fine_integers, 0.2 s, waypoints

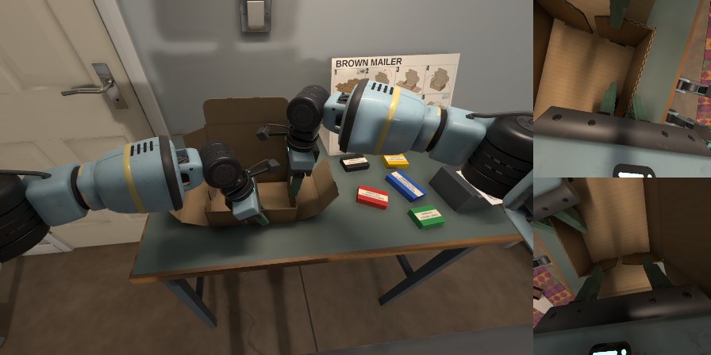R 564 -114 80, 1 8 -100, 100 -4 0, 69. L 494 -32 30, 1 -38 -92, -100 -5 1, 20. Base. Head -6 47. Camera 187 -8 505, 68 -7 -73, -11 -99 0
56435,-11408,7951,-22233,-21374,-941,6904,49408,-3189,3030,20524,-19570,3940,2002,0,0,0,-1081,8197

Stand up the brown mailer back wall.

56113,-11479,6983,-22205,-21399,-791,6985,49350,-2980,7530,20059,-19980,3846,2002,-7,18,6,-1075,8197
